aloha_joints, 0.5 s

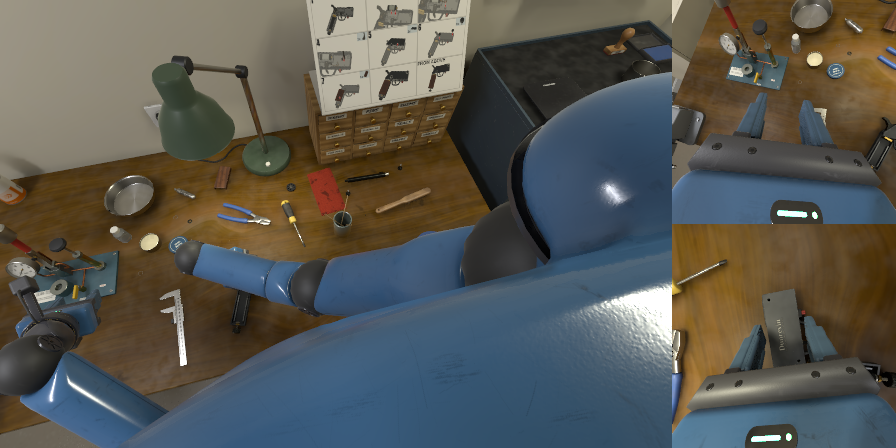R joints -42 29 49 -15 -105 -30, 420 19 34, -16 -49 -86, -95 31 0, 56. L joints 26 -11 135 11 -80 143, 460 350 251, 69 12 -72, -13 -95 -28, 47. Torso joints 726. Base. Head -29 63. Camera 86 -30 872, 40 -22 -89, -48 -88 0
[0.446, -0.197, 2.350, 0.195, -1.405, 2.499, 0.50, -0.741, 0.503, 0.848, -0.265, -1.824, -0.519, 0.59, 0.726, 0.000, 0.000, 0.000, -0.505, 1.098]

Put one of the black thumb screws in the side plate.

[0.446, -0.198, 2.350, 0.195, -1.404, 2.498, 0.50, -0.740, 0.495, 0.877, -0.266, -1.845, -0.526, 0.58, 0.727, 0.000, 0.000, 0.000, -0.504, 1.098]
